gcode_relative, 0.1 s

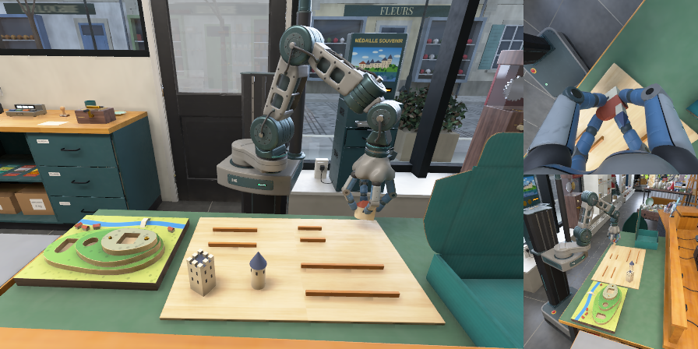R 262 442 83, 0 0 -100, 98 21 0, 24, tips 0 -22 155, 32 0 158, 0 21 155, -32 0 158. Base. Camera 976 356 476, -86 -28 -42, -32 95 1

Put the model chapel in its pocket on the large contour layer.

G91 G1 X1.5 Y-2.4 Z5.9 A0.0 B0.0 C0.0 S9.5
